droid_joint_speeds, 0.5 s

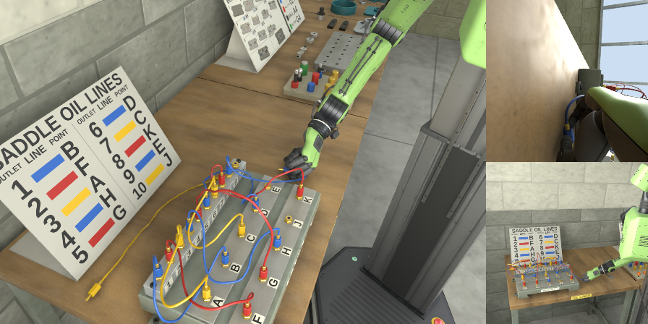R joints -43 28 100 4 -41, 290 -319 3, 64 -46 -62, 59 81 0, 4, tips 17 33 106, 18 60 108, 6 43 69, -10 41 60. Torso joints 869. Base. Camera 906 168 706, -52 -55 -65, -74 67 3

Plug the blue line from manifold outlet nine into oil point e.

[-0.13, 0.34, 0.43, -0.32, 0.70, 0.99, 0.003, 0.027, -0.018, 0.005, -0.024, -0.018, 0.000, 0.001, -0.009, -0.001, 0.003, -0.008, -0.004, 0.000, 0.000, 0.000]
